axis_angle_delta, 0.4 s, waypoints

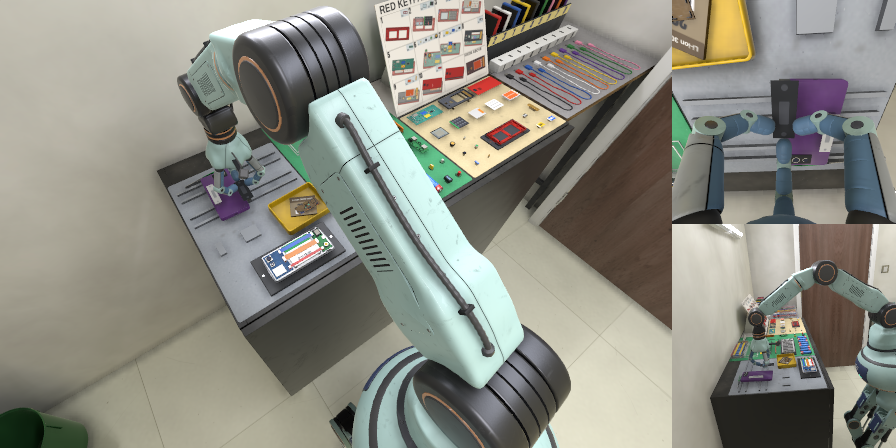R 598 56 48, 0 0 -100, 54 84 0, 21, tips 0 -20 132, 17 10 132, -15 8 132. Camera 29 169 644, 47 -33 -82, -57 -82 0

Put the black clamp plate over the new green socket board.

position: -8.4 -3.3 0.1; rotation: 0.25 0.83 -0.50 0.6; gripper: 2.0; thumb: 0.0 0.1 0.0; index: -0.1 -0.2 -0.1; middle: 0.0 0.0 0.0
